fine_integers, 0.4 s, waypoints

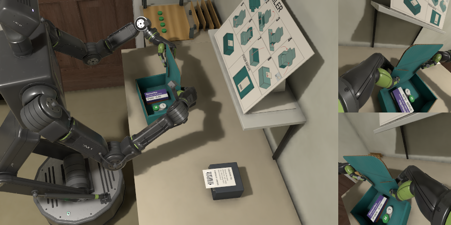R 560 -80 165, -14 80 -58, 98 18 1, 0, tips 14 33 124, 17 51 125, 7 45 63, -10 43 56, -22 42 51. L 562 77 170, -18 -80 -57, -97 23 -2, 0, tips 14 -33 124, 17 -51 125, 7 -45 63, -10 -43 56, -22 -42 51. Base. Camera 227 -904 1184, 20 57 -80, 95 -30 2
56000,-8015,16547,-14728,-17713,-7723,40,1431,3282,12380,1674,5108,12475,659,4536,6286,-1002,4272,5639,-2231,4206,5094,56187,7726,16956,14096,-18009,7617,0,1428,-3310,12369,1671,-5145,12465,669,-4476,6311,-1012,-4300,5619,-2228,-4183,5103,0,0,0

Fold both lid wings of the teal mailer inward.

54711,-8470,16549,-14685,-17724,-7731,665,1407,2687,12420,1654,5618,12524,659,4376,6331,-1009,4279,5634,-2227,4091,5092,54906,8300,16947,14050,-18021,7627,668,1426,-2728,12410,1650,-5663,12516,663,-4468,6342,-1012,-4300,5719,-2178,-4218,5152,4,-4,2
